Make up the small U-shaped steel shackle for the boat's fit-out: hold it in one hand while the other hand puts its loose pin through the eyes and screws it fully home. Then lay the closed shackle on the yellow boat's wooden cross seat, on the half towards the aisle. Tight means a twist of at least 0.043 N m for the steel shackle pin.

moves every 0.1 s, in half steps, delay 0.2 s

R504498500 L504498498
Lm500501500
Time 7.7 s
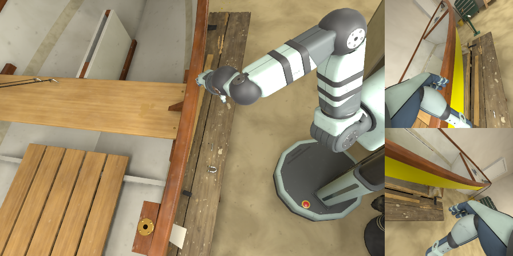C565 R554660439500600500442500582081t513490603i518589604m503590605r489590602e633620400 L497670351500600499557499418081t513510603i518411604m503411605r489410602e568612340

R504500498 Li498500500m500516499r500509501
Li497500500m500537488r500536496
Li496500500m501548468r502554473
R504498500 Li497500500m502537463r502546457
Li498500500m502518471r502523461
Lm501505487
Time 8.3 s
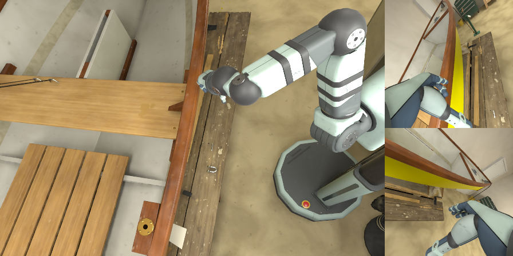C565 R553660439500600500442500582081t513490603i518589604m503590605r489590602e633620400 L497670350500600499557499418066t513510603i514411604m504454586r490455590e568612340

Lm500502494r500501493
Lm500500496r500500495
Rm500499500
Ri498500500m500484499r500491501
Ri496500500m500463488r500464495
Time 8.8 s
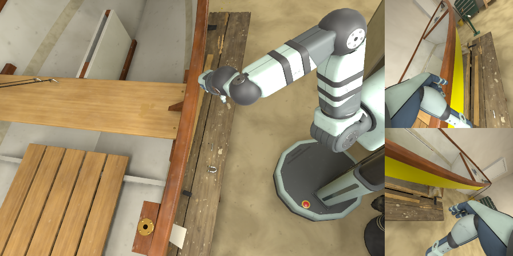C565 R554660439500600500442500582081t513490603i518589604m503590605r489590602e633620400 L497670350500600499557499418061t513511603i513411604m505464564r491467557e568612340

Ri496500500m501452468r502446473
Ri497500500m502462463r502455456
Rm502482471r502478462
Rm501495487r501495479
Rm500498494
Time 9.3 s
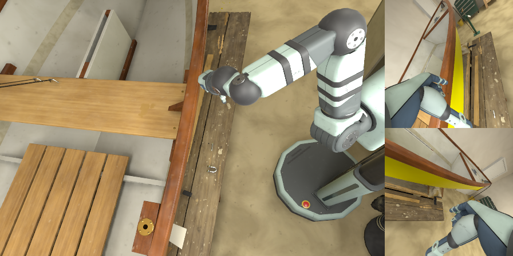C565 R554660439500600500442500582061t513490603i514589604m505539573r491535571e633620400 L497670350500600499557499418061t513511603i513411604m505463563r491467556e568612340

Rm500500496r500500495
R507514496496504505500t500503501i500497501 L510516506t500496501i500503501e507500505
R511536490489510508500t500507501i500493501 L521542514500498500500t500493501i500507501e516502514
R518556486484516513500t500510501i500490501 L532566522t500491499i500510498e518512531
R521570484482520516500t500511500i500489500 L539582527499496503500t500490494i500511493
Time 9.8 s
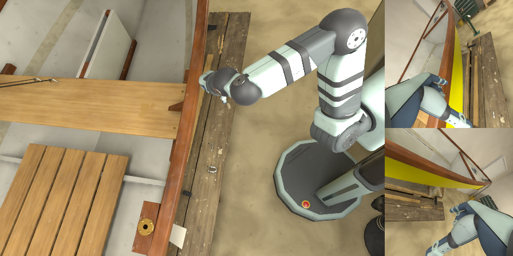C565 R554662438498600498444501583059t513491604i513587604m505537563r491534556e634620401 L497673351501600499558499418059t513509604i513413604m505463563r491467556e569612341

R519576481478520518500t500511500i500490500 L536592526499494503500t500489489i500510489
R518576479477520517500t500511500i500490500 L529596521500494500500t500489488i500509489
R519576476477522517500t500511500i500489500 L517600511500492500500t500490491i500509493
R518576475478522518500t500512500i500489500 L506602499500488500500t500490495i500510496
R519576476478522518500t500510500i500488500 L495602491500486500500t501490498i501510499e440542541
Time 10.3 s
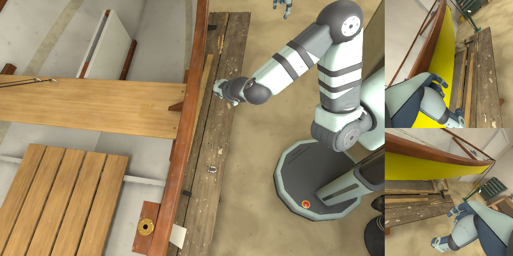C565 R558682433481596480460511591034t513507605i513571605m505537563r491534556e643624416 L505697358500600499561499421033t513492594i513430594m505463563r491467556e571617351

R520578478477522517500t500509500i500489500 L489602488500486500500t501494499i501505499e428550535
R518578479477522517500t500508500i500496500 L486602487498486501500i501505500e425556528
R517578477478522518500t500505500i499496500 L485600485499486503500t499500500i500503500e425564526
R519578476478522518500t500503500i500497500 L482598482501484502500t500501500e430572525
R519578476477522517500t500499500i499500500 L480598483501482502500t500498500
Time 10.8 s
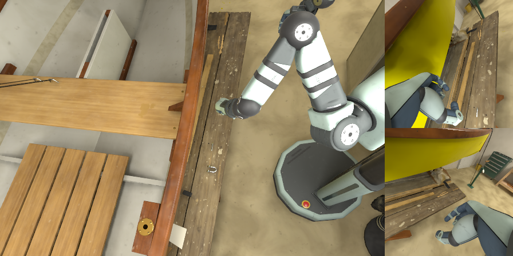C565 R562703427460586467476525594014t513521605i513557605m505537563r491534556e649634429 L503726356500600499571499429017t514482590i514441591m505463563r491467556e555629360

R519578476477522517500t501512497i502489497m500500499r500500499 L478598484501478502500t501496500
R520578478478520518500t500501500i500498500m500500499r501500500e508566537 L474596484500474500500t500497499i500503499
R520578478478520518500t500505499i500495499r501500500e510572536 L467596484500470500500t501490497i502511496m500500498r500499498
R519578476478522518500t501516494i502484494m500500498r500500498e507572530 L465594485499468503500t500499500i500501500m500500499r500499500
R519580476477522517500t499499501i499503501m500500501r499500500e507576526 L465594485499466503500t501495499i501504499m500500499r500500499
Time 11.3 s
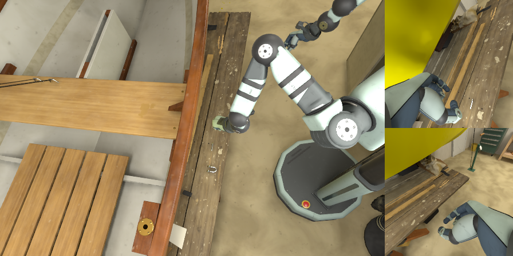C565 R566724421440569460489543590004t513527604i514551604m505537562r492534555e652649439 L496754352501600500584499446013t514479590i514444591m505463563r491467556e538650366

R519578476477522517500i499506502m500500501 L463592485501466502500t500503502i499494502m500500501r500500501
R518578475478522518500r500500501 L465592485501468502500
R517578473478520518500t500495501 L468594485499470503500
R517572476480520517500 L474590489499476503500
R517564480482518516500 L480580492499482503500t500501500
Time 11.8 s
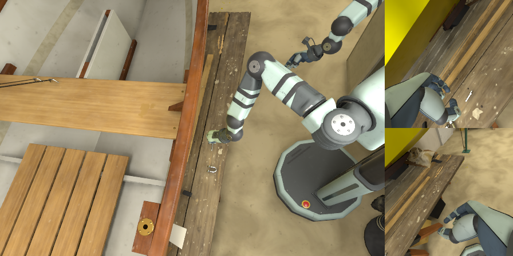C565 R570745415422550462499560580006t512526605i513553605m505537562r491534555e654670446 L486781348501600500596500473011t514477590i515444591m505463562r491466555e535674371

R514552484484514513500 L488566495
R511540487487512509500 L496552497500496500500
R506524490492508506500 L499532498
R502510495 L502512499
hold
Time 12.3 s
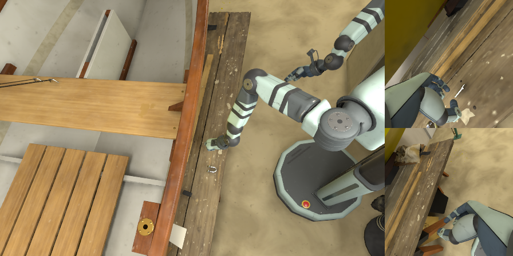C565 R573760411412535467503572570007t513525605i513553606m505537562r492534555e661690447 L482800347500600500599500485012t514478591i514443591m505463562r491466555e531691367

L502498499
hold
R502498499
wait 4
R504498498
hold
L504498498
hold
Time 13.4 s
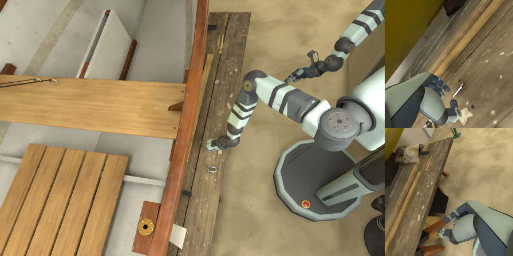C565 R573760411412534468502572569007t513525605i513553606m505537562r492534555e661692447 L482801347500600500599500485012t514478591i514443591m505463562r491466555e531692366

L502498499
hold
L488506502
L467520506499502503500
L467530506e497538486
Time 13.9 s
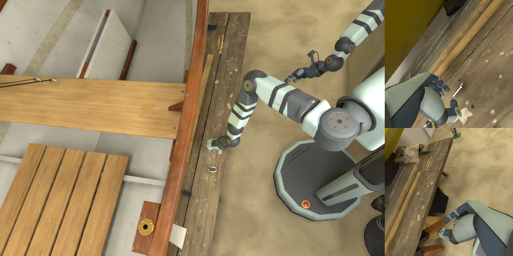C565 R573760411412534468502572569007t513525605i513553606m505537562r492534555e661692447 L482801347500600500599500485012t514478591i514443591m505463562r491466555e531692366

L481534503
L494524501
L500508500
hold
hold
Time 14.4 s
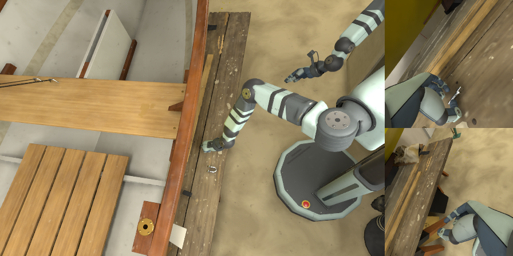C565 R573760410412534468502572569007t513525605i513553606m505537562r492534555e661692447 L476808348499600500599501484012t514478591i514443591m505463562r491466555e530700363

hold
L500502500
L500506500501502497500
L502508499
L502498499500500500500
hold
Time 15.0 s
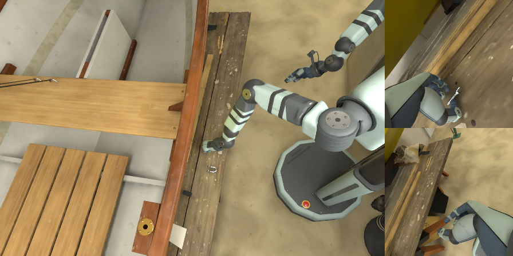C565 R573760410412534468502572569007t513525605i513553606m505537562r492534555e661692447 L476808348500600500599500483012t514478590i514444591m505463562r491466555e530700362

hold
hold
L504498498
hold
L504498500t500497500i500502500
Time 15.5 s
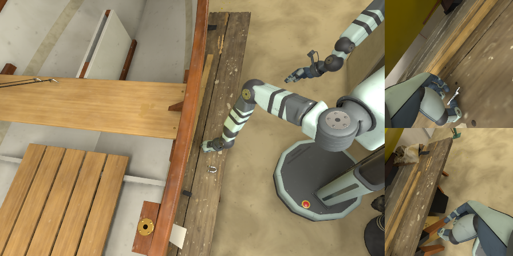C565 R573760411412534468502572569007t513525605i513553606m505537562r492534555e661692447 L476808348500600500599500483012t514478590i514443591m505463562r491466555e530700362

L508498503t500495500i500505500
L510498502
Li500505500
Li500505500
Lt500499500i500505500
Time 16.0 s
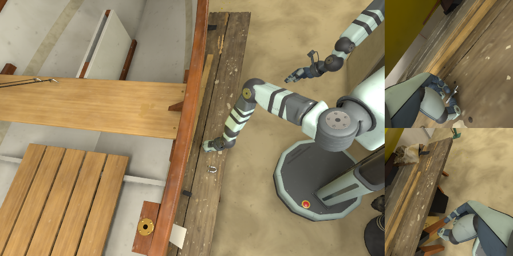C565 R573760411412534468502572569007t513525605i513553606m505537562r492534555e661692447 L478808348500600500599500483006t514474591i515447591m505463562r491466555e530700363

Lt500498500i501505500
Lt500498500i501505500
Lt500497500i501505500
L502500499t500496500i500504500
Lt500500499i500501499
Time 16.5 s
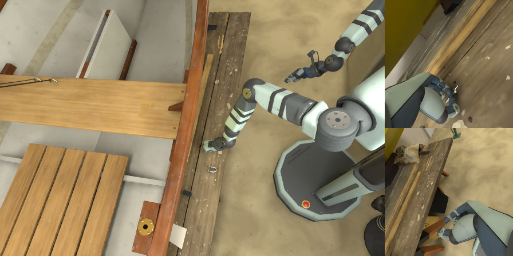C565 R573760410412534468502572569007t513525605i513553606m505537562r492534555e661692447 L478808348500600500599500483000t515472591i516454592m505463562r491466555e530700363

Lt500497498i500502498m500500499r500500499
L502502499t501496497i501504497m500500497r500500497
hold
Lt501495498m500500497
Lm500500497r500500498
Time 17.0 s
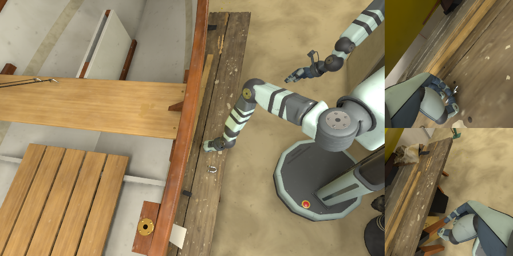C565 R573760410412534468502572569007t513525605i513553606m505537562r492534555e661692447 L478809348500600500599500483000t514471590i516456591m505463561r491466554e530700363

L504488500502502499500r500500498
L508462503m500500497r500500498
L518442513502506499500
L541438531504516495500m500500498r500499498
L562442544506524495500m500500498
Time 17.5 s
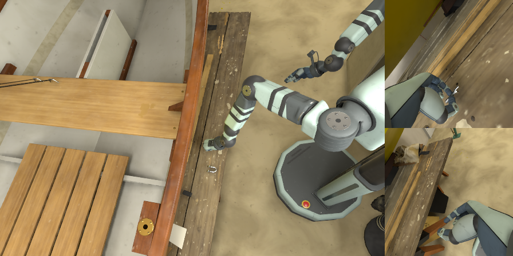C565 R573760410412534468502572569007t513525605i513553606m505537562r492534555e661692447 L479803349500600501598500482000t515470590i516456591m505463556r491466551e530697364

L573452552506528495500
L574460556508530494500m500500498r500499498e544468536
L574464556510530493500
L574466556509528491500
L574466556507528492500
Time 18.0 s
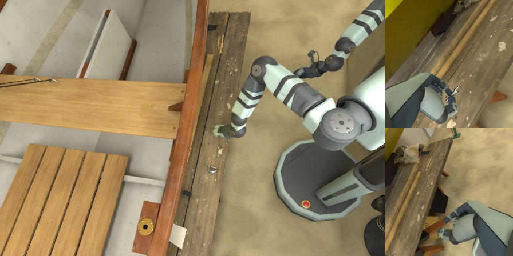C565 R573760411412534468502572569007t513525605i513553606m505537562r492534555e661692447 L496790363506600506591497459000t515470590i516456591m506463554r491465548e539684374

L575464558508530494500e522458511
L577464557510530493500e501448497
L577466557509530491500e493446490
L575466558509530491500e501450493
L574466556510530493500e503456494
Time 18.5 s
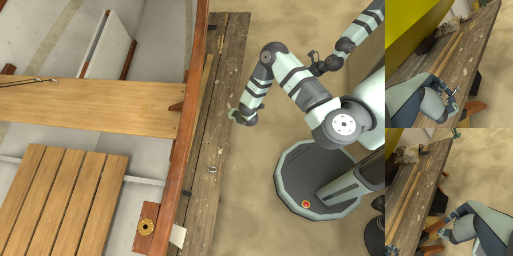C565 R573760411412534468502572569007t513525605i513553606m505537562r492534555e661692447 L517780379515598511576496435000t515470590i516456591m506463553r491464547e546673378

L577466557510532493500e500460491
L573470554509534491500
L564476548509536491500
L553484540510534493500
L539492527510530493500
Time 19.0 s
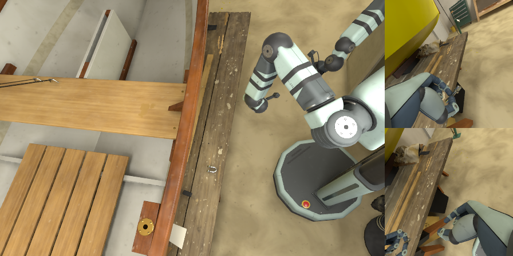C565 R573760411412534468502572569007t513525605i513553606m505537562r492534555e661692447 L537772394525596512553497415000t515470590i516456591m506463553r491464547e547662376

L524498517506524495500
L510498506503512496500
hold
hold
L501500497
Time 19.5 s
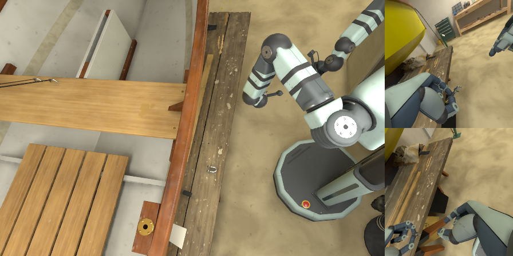C565 R573760411412534468502572569007t513525605i513553606m505537562r492534555e661692447 L545770400532594512534500406000t515470590i516456591m506463553r491464547e547662376

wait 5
L500500496
hold
hold
hold
R490500494516494505500t500502500i500499500
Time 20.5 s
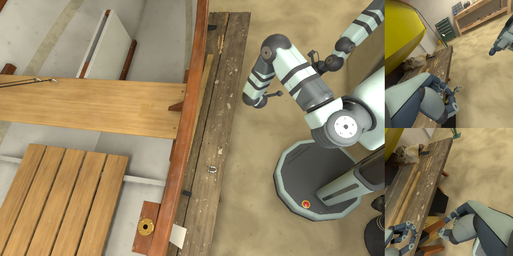C565 R573760411412534468502572569007t513525605i513553606m505537562r492534555e661692447 L544770400532594512534500406000t515470590i516456591m506463553r491464547e546663376

R478500489532488510500
R471502488542486512500
R468502487548484513500
R468504485552482513500e431538475
R468504485555482514500e419540466
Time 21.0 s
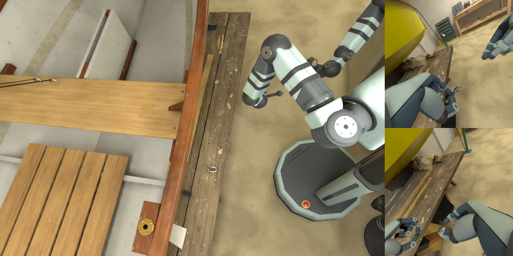C565 R568761409412536468491553584005t513527605i513552606m505537562r492534555e657696445 L544770400532594512534500406000t515470590i516456591m506463553r491464547e546663376

R469502489550484514500
R472498490543488513500
R479498491535490511500
R485500492527492508500e483528480
R493500495516496505500e499522489
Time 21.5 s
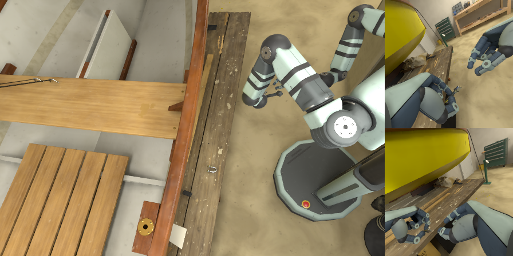C565 R560762405412539471473510596005t513527605i513552606m505537562r492534555e637704437 L544770400532594512534500406000t515470590i516456591m506463553r491464547e546663376

hold
R502498499
hold
hold
R480508492499498503500
R460518485499496503500
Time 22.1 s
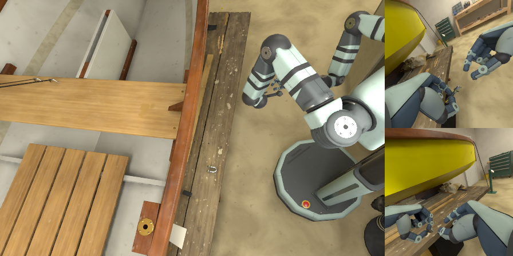C565 R558762405412539473470500595005t513527605i513552606m505537562r492534555e635709433 L544770400532594512534500406000t515470590i516456591m506463553r491464547e546663376

R460518485
R471514488
R486506491
R498500496
hold
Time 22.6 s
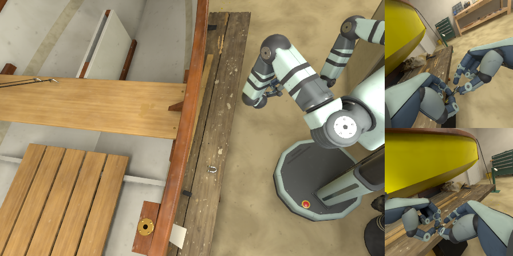C565 R549766402412538471469500595005t513527605i513552606m505537562r492534555e631711430 L544771400533594512534500406000t515470590i516456591m506463553r491464547e546663376

hold
Rt500502500i500498500
Rt500505500i501494500
hold
Rt500500499i501494500
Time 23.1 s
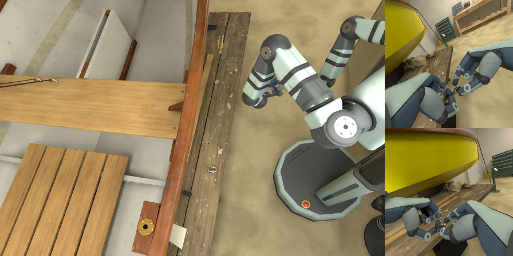C565 R549766402412538471469500595004t513527605i513552606m505537562r492534555e631711430 L544770400532594512534500406000t515470590i516456591m506463553r491464547e546663376

Rt500499500i501494500
Rt500504499i500497499
Rt501508498i501495497m500500498r500500498
Rt501510498i501495498m500500497
Ri501495498r500500497
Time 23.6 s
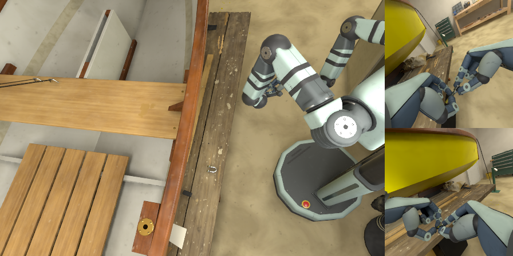C565 R549766402412538471469500595000t512529605i514543606m505537562r492534555e631711430 L544770400532594512534500406000t515470590i516456591m506463553r491464547e546663376

Ri501494498m500500497
Rt501506499m500500497r500500498
Rr500500498 Lt500497499i500503499m500499500
Lt500499500i500501500
Lt500501500i500499500m500501500
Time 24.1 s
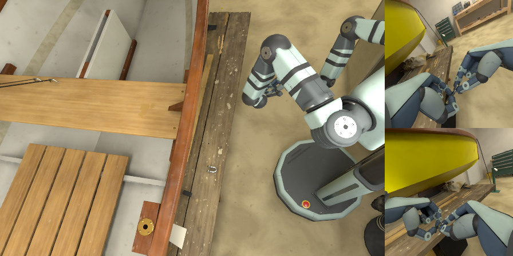C565 R549766402412538471469500595000t512532605i514544606m505537558r492534552e631711430 L544770400532594512534500406000t515470590i516456591m506463553r491464547e546663376

Rm500500499r500501499 Lm500501500
Li500499499
Lt500502500
Lt500504500i500497500
Lt500507500i499491500m500500503r500501502
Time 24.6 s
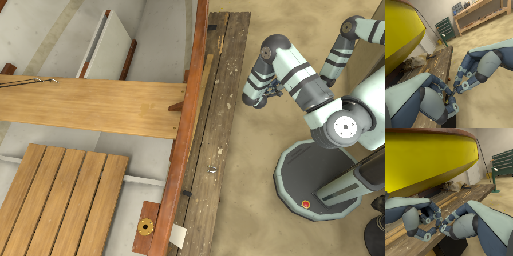C565 R549766402412538471469500595000t512532605i514544606m505537556r492535550e631711430 L544770400533594512534500406000t515471590i516454591m506463553r491464547e546663376

Lt500505500i499490500m500500505r500501504
Lt500502500i499493500m500500505r500501504
Li500498500m500500505r500501505
Li500501500m500500505r500501504
hold
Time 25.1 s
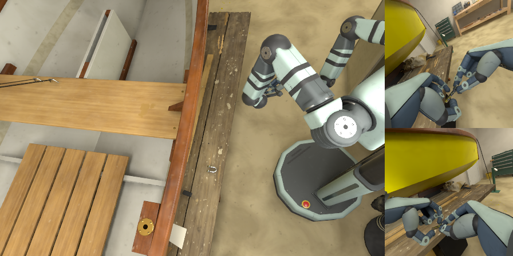C565 R549766402412538471469500595000t512532605i514544606m505537556r492535550e631711430 L544770400533594512534500406010t515477590i515444591m506464558r491465551e546663376

Lr500500502
hold
R504498498 L498500496t499502500i499498500
R515494503 L475504486500496500500t499506501i499494501
R527488508501498502500 L449508472497488499500t499509502i499491500
R536488513506494503500 L437512454496470500500t499511501i499489500
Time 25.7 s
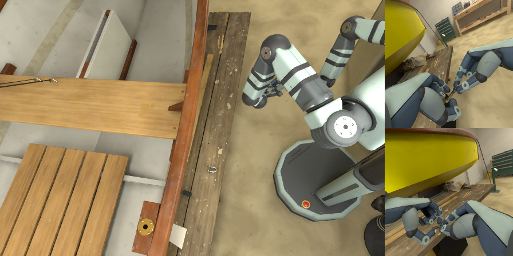C565 R549766402412538471469500595000t512532605i514544606m505537556r492535550e631711430 L544771400532594512534500406010t515476590i515445591m506464562r491466555e546663376

R540490515514490506500e531504516 L439516439493454499500t499509500i499491500
R542492521521486509500e546512519 L449518432490444498500
R542494523524482512500e550512517 L456518433488440499500
R537496523525480514500e549510515 L457516435489440501500
R532498522525480514500e546508514 L457516435489440501500
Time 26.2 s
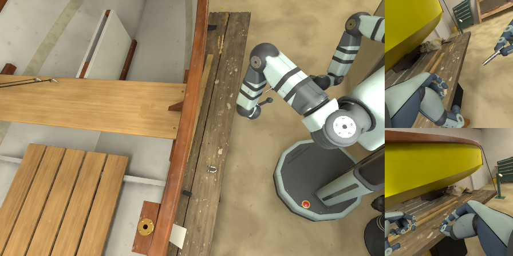C565 R558764406413537468462489592000t512532605i514544606m505537556r492535550e638711434 L529775387529594516562494422029t513489591i513432592m506464562r491466555e537665371

R531500520524480512500e545506513 L457518435488438499500
R531500520526482511500t501506498i500495498e544504511 L456518433488438499500
R531500520526482511500e540504508 L456516433487440500500
R529500521526480511500e539504506 L455516436487440500500
R530498523525480514500e539504505 L453518436487438500500
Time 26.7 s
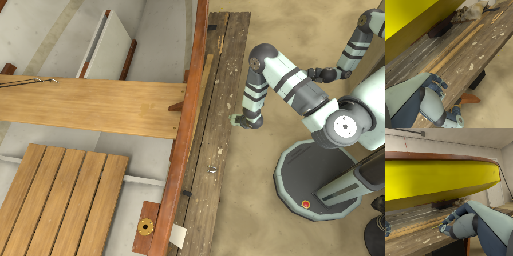C565 R567763412415536462449463578000t512532605i514544606m505537556r492535550e650713438 L516780369519596520594488470030t513490591i513431592m506464562r491466555e536665370

R530498523525480514500e536504504 L455518436488438499500
R531500520526480511500e533504503 L455518436489438501500
R531498520526482511500e530504502 L454518434487440500500
R529498521526482511500e529506499 L455518436487440500500
R529498521524480512500e525508496 L455518436488438499500
